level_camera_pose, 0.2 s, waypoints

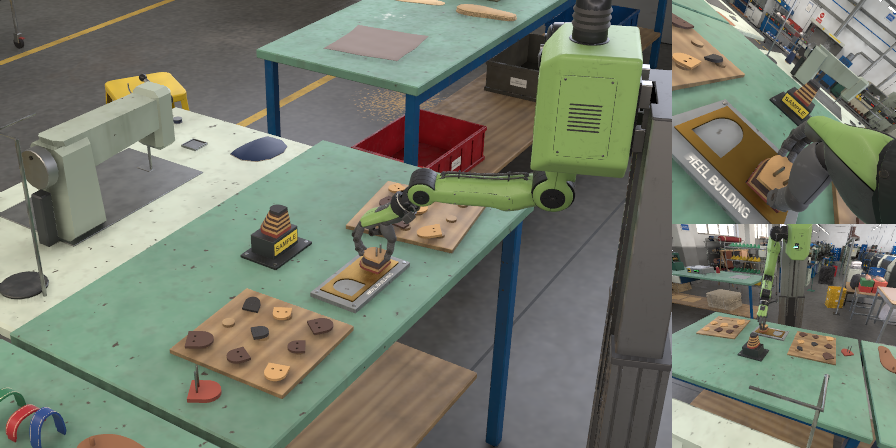R 81 1229 2025, -2 100 4, -91 -4 41, 47, tips 15 15 124, 24 76 125, 6 77 125, -10 43 56. Base. Camera 1283, 0 49 87, 100 1 0
R520807756498600504409496541047t500500500i500500500m500500500r500500500 B500500500

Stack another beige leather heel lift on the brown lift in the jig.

R520809756497600504409496540032t502533492i498484496m500484495
